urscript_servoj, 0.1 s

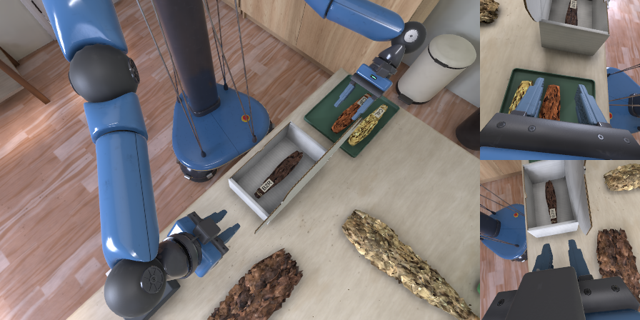R joints 18 44 45 37 -107 -114, 615 -255 912, -13 64 -75, 98 20 0, 30. L joints 22 13 75 43 -96 80, 512 227 812, 13 -69 -72, -98 -18 0, 54. Torso joints 702. Base. Camera 700 -264 1440, -33 19 -92, 54 84 -2
servoj([0.3134, 0.7596, 0.7797, 0.6426, -1.8735, -1.9957]) # right
rq_move(175) # right
servoj([0.3885, 0.2300, 1.3040, 0.7586, -1.6834, 1.3949]) # left
rq_move(110) # left
set_torso([0.702])
set_base([0.000, 0.000, 0.0000])

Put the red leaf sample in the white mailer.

servoj([0.4509, 0.2791, 1.1960, 0.7388, -1.6818, 1.3084]) # left
set_base([0.000, 0.000, 0.0002])
